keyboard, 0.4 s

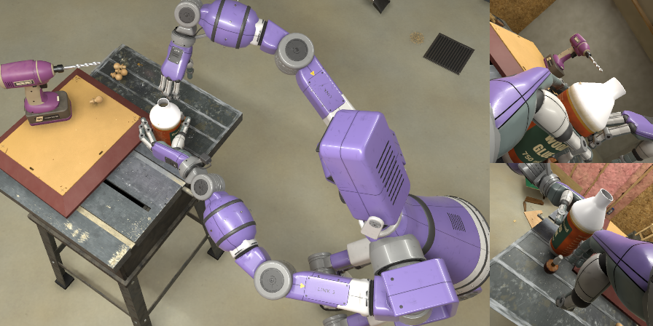R -140 1329 998, 5 100 8, -46 9 -88, 61, tips 15 9 124, 21 85 126, 4 85 125, -12 86 122. L -179 1325 874, -7 0 100, 100 0 7, 96, tips 15 12 123, 21 -106 124, 4 -106 125, -13 -107 122. Camera 2325, 2 87 49, 100 -2 0

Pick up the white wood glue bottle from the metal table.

L> a1 w8
